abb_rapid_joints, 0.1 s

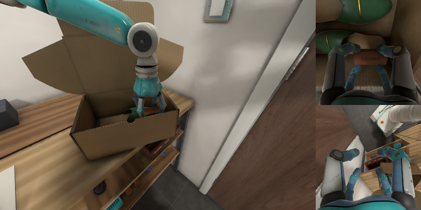R joints 77 50 -54 123 97 -102 -1, 349 -156 1125, 0 0 -100, 0 100 0, 52, tips 0 -33 123, 33 0 123, 0 33 123, -33 0 123. L joints 72 47 -90 101 -101 68 68, 430 189 902, 0 -1 -100, 100 -3 0, 48, tips 0 30 123, 30 0 123, 0 -31 123, -30 0 122. Torso joints 542. Base. Head 24 36. Camera 156 36 1152, 74 33 -59, 41 -91 0
T_ROB_R: MoveAbsJ [76.7,50.3,-54.4,123.4,96.5,-102.4,-1.3], vmax, fine, tool0;
T_ROB_R: g_MoveTo 52.1;
T_ROB_R: Set_thumb [0.0,-32.7,123.1];
T_ROB_R: Set_index [32.7,0.0,122.8];
T_ROB_R: Set_middle [0.0,32.7,122.8];
T_ROB_R: Set_ring [-32.7,0.0,122.8];
T_ROB_L: MoveAbsJ [72.5,47.4,-89.9,100.7,-100.8,67.5,68.3], vmax, fine, tool0;
T_ROB_L: g_MoveTo 47.7;
T_ROB_L: Set_thumb [0.0,30.4,122.8];
T_ROB_L: Set_index [30.1,0.0,122.8];
T_ROB_L: Set_middle [0.0,-30.7,122.8];
T_ROB_L: Set_ring [-30.4,0.0,122.5];
Set_torso [541.9];
Set_base [0.0,0.0,0.0];
Set_head [23.9,36.0];

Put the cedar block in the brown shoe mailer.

T_ROB_R: Set_thumb [0.0,-32.8,123.1];
T_ROB_R: Set_index [33.0,0.0,122.9];
T_ROB_R: Set_middle [0.0,33.0,122.9];
T_ROB_R: Set_ring [-33.0,0.0,122.9];
T_ROB_L: MoveAbsJ [69.1,44.9,-91.3,97.0,-104.1,64.7,67.7], vmax, fine, tool0;
T_ROB_L: g_MoveTo 32.7;
T_ROB_L: Set_thumb [0.0,21.5,120.1];
T_ROB_L: Set_index [16.7,0.0,118.2];
T_ROB_L: Set_middle [0.0,-17.4,118.1];
T_ROB_L: Set_ring [-17.3,0.0,118.2];
Set_base [0.1,0.0,0.0];
